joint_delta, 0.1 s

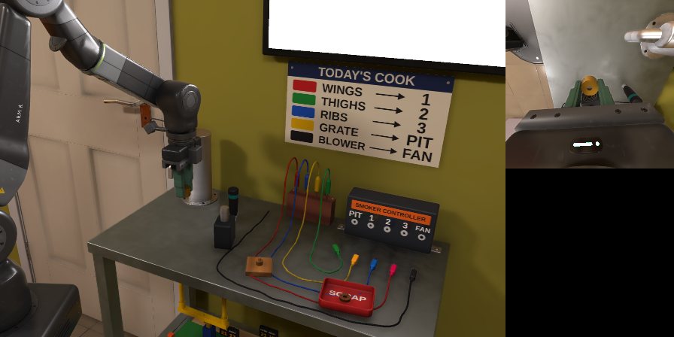R joints 37 29 93 0 57 -108, 379 -321 126, 1 0 -100, 95 -32 1, 29. Torso joints 385. Camera -612 -515 596, 92 3 -38, 3 -100 1

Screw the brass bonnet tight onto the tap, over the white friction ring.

R494461456501585351471
